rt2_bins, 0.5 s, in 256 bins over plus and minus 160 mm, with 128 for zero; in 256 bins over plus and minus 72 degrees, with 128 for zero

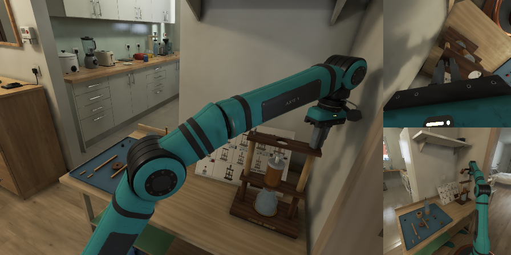R 348 -740 359, 0 0 -100, -34 94 0, 14. Base. Camera -217 -338 676, 90 -1 -44, 1 -100 4

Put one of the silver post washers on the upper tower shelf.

0 127 128 123 128 128 128 238 128 128 128
